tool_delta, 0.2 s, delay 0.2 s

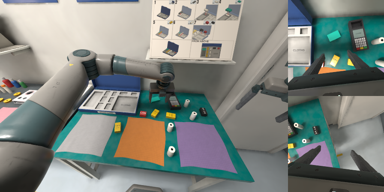R 512 341 287, 9 99 14, 86 0 -52, 128. L 94 447 481, -2 95 32, 100 1 3, 96. Base. Head 6 40. Camera 550, 0 65 76, 100 0 0

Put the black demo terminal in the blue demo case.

R500500500 L507575516500502498500 B500500500 E500499
